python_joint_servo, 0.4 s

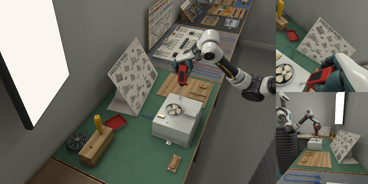R joints 30 32 108 21 -102 17, 505 -410 268, -3 -6 -100, 97 -25 -1, 35, tips 15 20 124, 21 70 125, 4 70 125, -12 70 121, -28 67 109. Torso joints 448. Base. Camera 503 530 927, 18 -74 -64, -98 -21 -3
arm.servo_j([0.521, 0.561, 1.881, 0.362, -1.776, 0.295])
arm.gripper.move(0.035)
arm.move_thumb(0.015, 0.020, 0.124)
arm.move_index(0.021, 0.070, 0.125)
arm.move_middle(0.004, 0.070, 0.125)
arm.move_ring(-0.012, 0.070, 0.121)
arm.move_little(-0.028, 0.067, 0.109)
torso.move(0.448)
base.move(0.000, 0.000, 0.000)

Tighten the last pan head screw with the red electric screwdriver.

arm.servo_j([0.518, 0.555, 1.874, 0.354, -1.779, 0.298])
arm.gripper.move(0.020)
arm.move_thumb(0.020, 0.070, 0.102)
arm.move_index(0.020, 0.042, 0.114)
arm.move_middle(0.005, 0.054, 0.119)
arm.move_ring(-0.012, 0.065, 0.120)
arm.move_little(-0.028, 0.066, 0.109)
